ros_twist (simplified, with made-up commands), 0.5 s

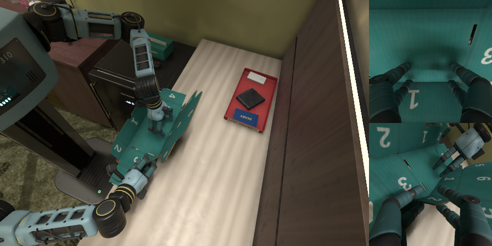R 526 -3 914, -9 86 -51, 53 47 71, 24, tips 19 -20 131, 19 20 131, -19 19 131, -19 -20 131. L 504 181 881, 20 1 -98, -2 100 0, 68, tips 18 42 131, 19 -42 131, -19 -42 131, -19 41 131. Base. Camera 711 -170 1534, -17 51 -84, 93 37 4

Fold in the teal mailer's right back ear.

right_twist: {linear: {x: -0.045, y: 0.082, z: 0.009}, angular: {x: 0.00, y: 0.00, z: 0.00}}
right_gripper: {position: 0.023}
right_thumb: {thumb_x: 0.000, thumb_y: 0.000, thumb_z: 0.000}
right_index: {index_x: 0.000, index_y: 0.000, index_z: 0.000}
right_middle: {middle_x: 0.000, middle_y: 0.000, middle_z: 0.000}
right_ring: {ring_x: 0.000, ring_y: 0.000, ring_z: 0.000}
left_twist: {linear: {x: -0.001, y: 0.000, z: 0.000}, angular: {x: 0.00, y: 0.00, z: 0.00}}
left_gripper: {position: 0.053}
left_thumb: {thumb_x: 0.000, thumb_y: 0.000, thumb_z: 0.000}
left_index: {index_x: 0.000, index_y: 0.000, index_z: 0.000}
left_middle: {middle_x: 0.000, middle_y: 0.000, middle_z: 0.000}
left_ring: {ring_x: 0.000, ring_y: 0.000, ring_z: 0.000}
cmd_vel: {linear: {x: 0.000, y: 0.000}, angular: {z: 0.000}}
